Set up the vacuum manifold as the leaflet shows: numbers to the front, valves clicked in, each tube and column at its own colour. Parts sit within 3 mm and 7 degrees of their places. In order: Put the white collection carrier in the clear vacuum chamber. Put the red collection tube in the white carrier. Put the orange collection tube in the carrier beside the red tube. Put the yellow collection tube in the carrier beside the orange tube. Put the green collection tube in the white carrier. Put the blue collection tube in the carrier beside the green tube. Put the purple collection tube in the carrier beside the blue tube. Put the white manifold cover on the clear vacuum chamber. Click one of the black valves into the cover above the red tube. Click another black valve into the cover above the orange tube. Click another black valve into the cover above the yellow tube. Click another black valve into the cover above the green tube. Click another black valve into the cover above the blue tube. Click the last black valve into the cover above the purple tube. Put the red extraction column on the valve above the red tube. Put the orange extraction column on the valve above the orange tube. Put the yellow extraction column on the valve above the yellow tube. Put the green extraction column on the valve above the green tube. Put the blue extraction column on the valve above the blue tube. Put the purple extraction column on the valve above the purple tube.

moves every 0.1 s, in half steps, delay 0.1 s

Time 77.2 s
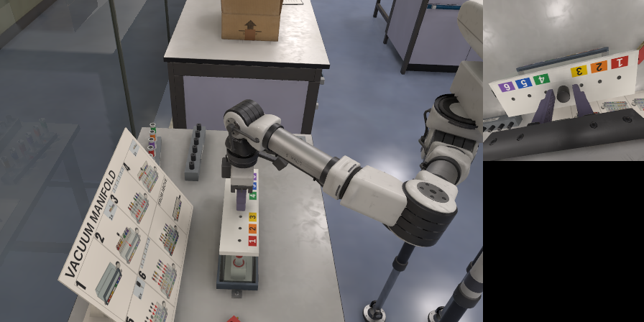C540 R506671417500600499498499400034e580623366

R500478500
R500460500
R500450500
R498452499
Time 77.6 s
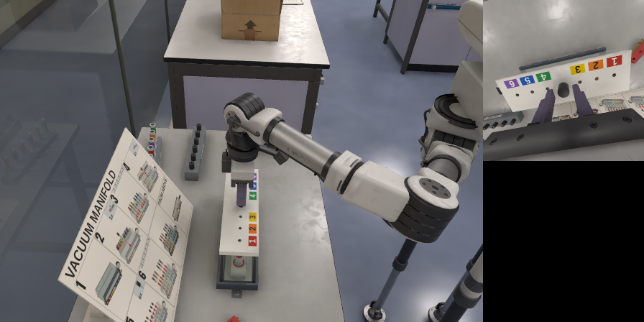C540 R506666418500600499498499400034e580621366

R500466500
R500484500
hold
hold
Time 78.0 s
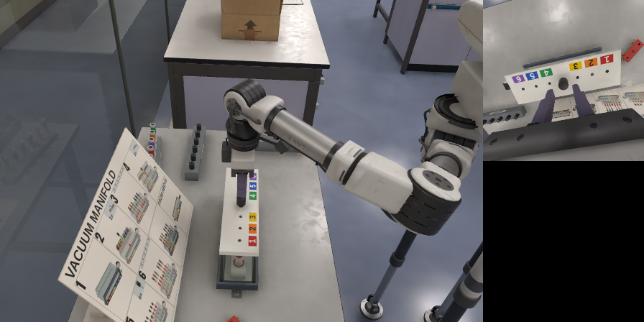C540 R506660418500600499498499400034e580618367

hold
B503500500
B514498500
B530496501
R496504500 B545494501
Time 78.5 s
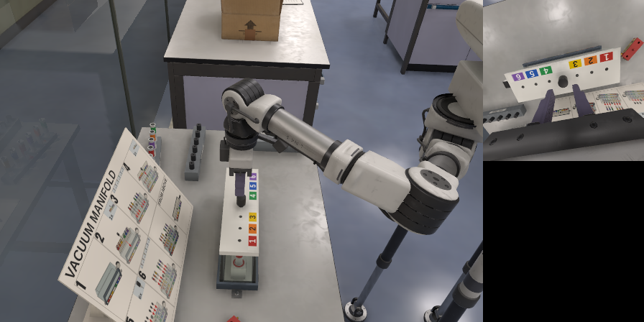C540 R503659418499600499498499400034e578618368

B556492501
B562491501
B562492501
B557493501
